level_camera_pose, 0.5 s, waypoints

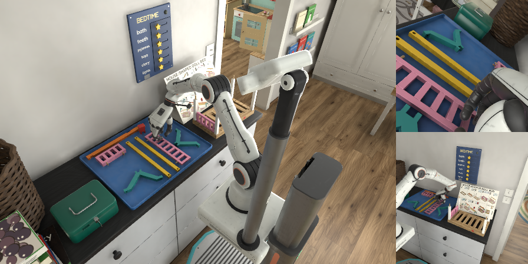R -178 1056 1132, 0 100 0, -67 0 -74, 4, tips 25 49 155, 25 86 157, 9 61 105, -14 57 94, -31 55 84. Base. Camera 1086, 1 67 75, 100 -2 0
R456764533500600500433500426004t500500500i500500500m500500500r500500500l500500500 B500500500

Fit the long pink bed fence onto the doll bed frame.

R455771533499600500433500426004t500499499i500499501m500501499l501501499
